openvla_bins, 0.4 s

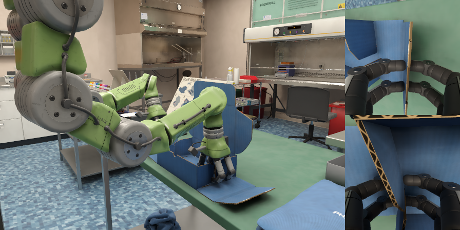R 137 205 831, 10 96 26, -52 -17 83, 0, tips 18 -8 129, 18 8 129, -18 7 130, -18 -10 130. L -41 106 1089, 25 95 -18, -46 28 84, 0, tips 19 12 129, 18 -2 128, -18 -2 128, -18 13 128. Base. Camera 383, -1 -98 -21

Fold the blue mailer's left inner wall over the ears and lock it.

128 128 128 128 128 128 0 128 128 128 128 128 128 128 128 128 128 128 128 134 125 118 178 121 157 0 128 128 128 128 128 128 128 128 128 128 128 128 128 128 128
